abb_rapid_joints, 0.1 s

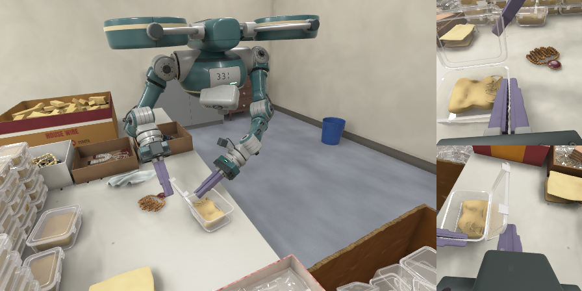R joints -2 34 11 120 38 -77 0, 391 -300 100, 65 9 -75, 15 -99 1, 0. L joints 34 -10 -48 52 73 -40 114, 363 -206 45, 16 -87 -46, -98 -17 0, 2. Torso joints 462. Camera 916 -361 471, -84 34 -42, 39 92 -4
T_ROB_R: MoveAbsJ [-2.3,34.0,11.0,119.8,38.4,-76.9,0.1], vmax, fine, tool0;
T_ROB_R: g_MoveTo 0.0;
T_ROB_L: MoveAbsJ [34.5,-10.3,-48.3,51.9,73.4,-39.9,114.5], vmax, fine, tool0;
T_ROB_L: g_MoveTo 2.5;
Set_torso [461.8];

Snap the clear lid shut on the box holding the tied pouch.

T_ROB_R: MoveAbsJ [12.7,34.3,0.4,118.1,36.1,-90.6,7.7], vmax, fine, tool0;
T_ROB_L: MoveAbsJ [34.3,-9.8,-48.7,52.5,73.3,-41.0,114.7], vmax, fine, tool0;
T_ROB_L: g_MoveTo 4.0;
